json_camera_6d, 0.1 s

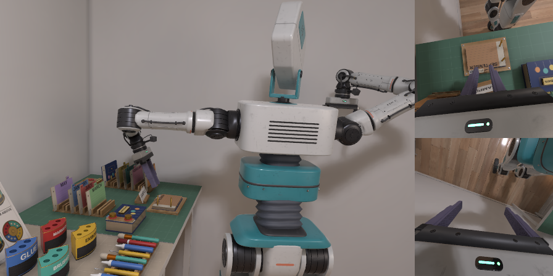R 588 -17 1376, -6 98 17, -100 -5 -8, 128. L -240 210 1399, 38 92 10, -14 17 -98, 31. Base. Camera 561, 6 -98 -17
{"right": {"position": [0.588, -0.017, 1.376], "rotation": [0.069, 0.179, -0.981, -0.996, -0.050, -0.079], "gripper": 0.128}, "left": {"position": [-0.240, 0.210, 1.399], "rotation": [0.914, -0.358, -0.192, -0.141, 0.165, -0.976], "gripper": 0.031}, "base": [0.000, 0.000, 0.000]}

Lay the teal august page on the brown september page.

{"right": {"position": [0.588, -0.017, 1.376], "rotation": [0.069, 0.179, -0.982, -0.996, -0.050, -0.079], "gripper": 0.128}, "left": {"position": [-0.255, 0.185, 1.414], "rotation": [0.957, -0.226, -0.183, -0.147, 0.166, -0.975], "gripper": 0.031}, "base": [0.000, 0.000, 0.000]}
